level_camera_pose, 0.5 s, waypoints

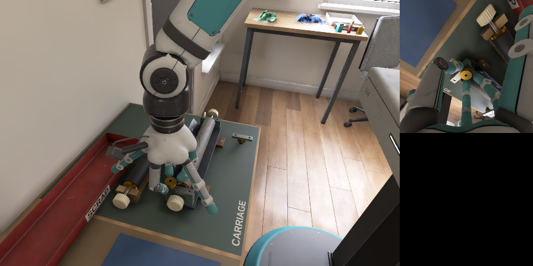R -46 412 360, 0 100 0, 43 0 90, 31, tips 0 -24 146, 113 -37 129, 14 19 146, -13 19 146, -113 -36 129. Base. Camera 495, 3 61 79, 100 -4 0
R489603340500600500543500590031t500500500i500500500m500500500r500500500l500500500 B500500500

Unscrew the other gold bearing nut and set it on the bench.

R489603340500600500595500530022t500506500m498496500r502497500l500500501
